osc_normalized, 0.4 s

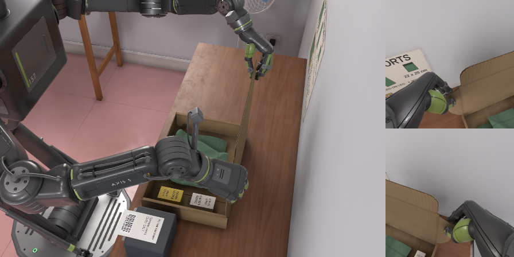R 685 -198 264, 1 43 -90, 100 -2 0, 0, tips 15 40 124, 20 53 126, 4 53 125, -13 49 121, -28 49 109. L 685 199 264, 1 -42 -91, -100 -2 0, 0, tips 15 -39 124, 21 -52 125, 4 -53 125, -13 -51 122, -28 -50 110. Base. Camera 734 -757 1041, -17 66 -73, 97 25 0

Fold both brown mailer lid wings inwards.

[-0.050, 0.013, 0.001, -0.004, 0.012, -0.389, 1.00, 0.000, 0.000, 0.000, 0.000, 0.000, 0.000, 0.000, 0.000, 0.000, 0.000, 0.000, 0.000, 0.000, 0.000, 0.000, -0.046, -0.005, 0.002, 0.002, -0.002, 0.398, 1.00, 0.000, 0.000, 0.000, 0.000, 0.000, 0.000, 0.000, 0.000, 0.000, 0.000, 0.000, 0.000, 0.000, 0.000, 0.000, 0.000, 0.000, 0.000]
